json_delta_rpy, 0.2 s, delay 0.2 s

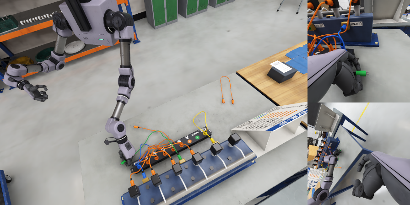R 455 -201 273, -48 86 -18, 67 23 -71, 12, tips 16 27 108, 23 65 109, 5 43 74, -11 40 66, -27 38 59. L 658 368 9, 43 -21 -88, -32 -94 7, 1, tips 14 -34 108, 22 -56 109, 5 -44 64, -12 -41 57, -27 -39 52. Base. Camera 798 724 893, -54 -30 -79, -32 94 -13

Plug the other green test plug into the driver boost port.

{"left": {"position": {"x": -35.5, "y": -7.7, "z": 34.6}, "rotation": {"roll": 5.6, "pitch": -1.0, "yaw": 0.9}, "grip": 0.00, "thumb": {"thumb_x": 0.0, "thumb_y": -3.8, "thumb_z": -2.0}, "index": {"index_x": 0.0, "index_y": 1.9, "index_z": -2.0}, "ring": {"ring_x": -0.1, "ring_y": -0.9, "ring_z": -0.8}}}
